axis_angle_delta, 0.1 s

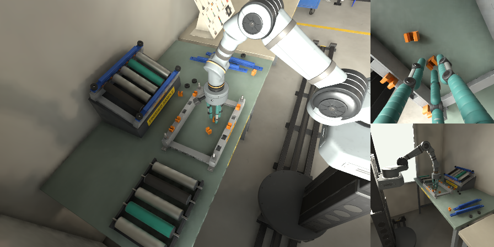R 546 38 37, -1 0 -100, 100 8 -1, 30. Base. Camera 329 596 799, 35 -49 -80, -88 -47 -10

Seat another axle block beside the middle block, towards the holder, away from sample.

position: 0.0 0.0 -0.6; rotation: 0.11 -0.88 -0.46 0.1; gripper: 2.7
